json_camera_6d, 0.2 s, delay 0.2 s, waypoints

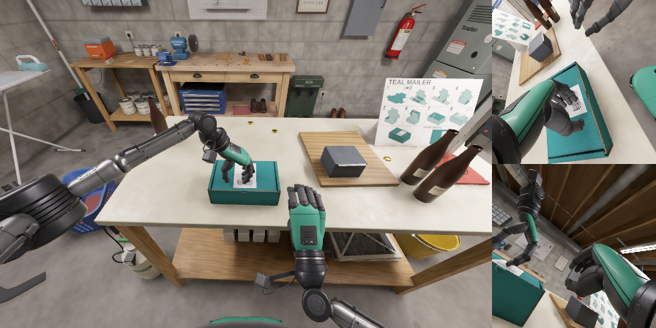R 121 87 480, 3 -42 91, -4 -91 -42, 22, tips 15 28 124, 21 65 126, 4 65 125, -13 66 121, -27 68 109. L -32 50 588, -14 73 67, -98 -1 -20, 41, tips 15 -19 124, 21 -75 125, 4 -75 126, -12 -75 122, -28 -77 109. Base. Head 0 42. Camera 1438, 0 -73 -68
{"right": {"position": [0.121, 0.087, 0.480], "rotation": [-0.999, 0.019, 0.047, -0.036, -0.909, -0.416], "gripper": 0.022, "thumb": [0.015, 0.028, 0.124], "index": [0.021, 0.065, 0.126], "middle": [0.004, 0.065, 0.125], "ring": [-0.013, 0.066, 0.121], "little": [-0.027, 0.068, 0.109]}, "left": {"position": [-0.032, 0.050, 0.588], "rotation": [0.145, 0.681, -0.718, -0.979, -0.006, -0.204], "gripper": 0.041, "thumb": [0.015, -0.019, 0.124], "index": [0.021, -0.075, 0.125], "middle": [0.004, -0.075, 0.126], "ring": [-0.012, -0.075, 0.122], "little": [-0.028, -0.077, 0.109]}, "base": [0.000, 0.000, 0.000], "head": [-0.002, 0.733]}

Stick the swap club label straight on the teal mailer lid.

{"right": {"position": [0.121, 0.087, 0.480], "rotation": [-0.999, 0.018, 0.047, -0.036, -0.909, -0.416], "gripper": 0.022, "thumb": [0.015, 0.029, 0.124], "index": [0.021, 0.065, 0.126], "middle": [0.004, 0.065, 0.125], "ring": [-0.013, 0.065, 0.121], "little": [-0.027, 0.068, 0.109]}, "left": {"position": [-0.031, 0.003, 0.636], "rotation": [0.148, 0.682, -0.717, -0.978, -0.004, -0.206], "gripper": 0.041, "thumb": [0.015, -0.019, 0.124], "index": [0.021, -0.074, 0.126], "middle": [0.004, -0.075, 0.125], "ring": [-0.012, -0.075, 0.122], "little": [-0.027, -0.077, 0.109]}, "base": [0.000, 0.000, 0.000], "head": [-0.003, 0.733]}
